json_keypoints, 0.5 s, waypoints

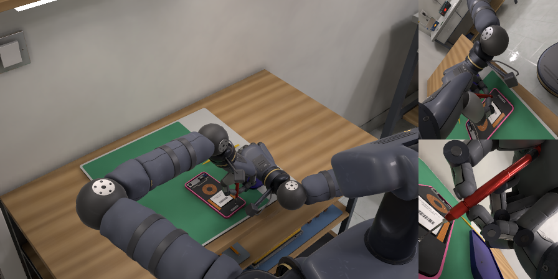R 608 -21 835, 77 -5 -64, 62 31 72, 0, tips 35 65 102, 21 42 64, 5 40 64, -10 38 59, -22 38 55. L 483 51 848, 3 17 -99, -10 98 16, 0, tips 18 -37 106, 18 -57 108, 7 -45 63, -10 -43 56, -22 -42 51. Base. Camera -283 470 1796, 69 -31 -66, -39 -92 2
{"right": {"points": [515.7, -15.6, 911.7, 602.0, -24.1, 828.0, 614.3, -18.0, 842.5], "thumb": [34.8, 65.2, 101.9], "index": [20.7, 41.7, 63.9], "middle": [5.4, 40.0, 64.2], "ring": [-9.9, 38.0, 59.0], "little": [-22.1, 37.8, 54.9]}, "left": {"points": [479.4, 31.3, 966.3, 482.4, 61.3, 849.7, 484.4, 41.7, 846.4], "thumb": [17.7, -36.6, 106.2], "index": [18.5, -57.0, 107.7], "middle": [6.9, -44.7, 63.1], "ring": [-9.9, -42.9, 56.4], "little": [-21.6, -41.5, 51.3]}, "base": [0.0, 0.0, 0.000]}

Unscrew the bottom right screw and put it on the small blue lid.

{"right": {"points": [516.0, -15.7, 911.6, 602.2, -24.3, 828.0, 614.5, -18.1, 842.4], "thumb": [34.3, 65.5, 101.7], "index": [20.6, 41.7, 64.5], "middle": [5.4, 39.7, 64.3], "ring": [-9.9, 38.0, 58.9], "little": [-21.8, 37.4, 55.0]}, "left": {"points": [481.0, 31.5, 964.5, 481.2, 62.4, 848.1, 484.9, 43.0, 844.7], "thumb": [18.8, -43.8, 102.5], "index": [19.4, -51.8, 105.0], "middle": [6.9, -44.6, 63.1], "ring": [-10.0, -42.9, 56.5], "little": [-21.3, -41.6, 51.4]}}
